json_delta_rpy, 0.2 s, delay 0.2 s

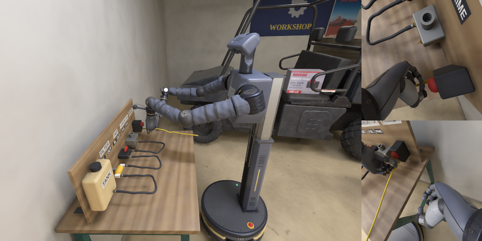R 563 -233 78, -47 60 -65, 88 24 -42, 10, tips 17 29 107, 17 65 108, 7 44 74, -10 40 66, -21 39 60. L 657 -47 63, 27 -58 -77, 16 -76 63, 0, tips 18 -37 107, 19 -52 109, 7 -45 62, -10 -44 56, -22 -42 50. Base. Camera 375 1025 655, 4 -90 -44, -100 -3 -2

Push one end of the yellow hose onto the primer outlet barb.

{"right": {"position": {"x": -5.4, "y": 0.0, "z": 3.4}, "rotation": {"roll": 0.0, "pitch": -0.3, "yaw": 0.0}}, "left": {"position": {"x": 3.9, "y": 0.6, "z": 0.3}, "index": {"index_x": -0.2, "index_y": -0.3, "index_z": 0.9}}}
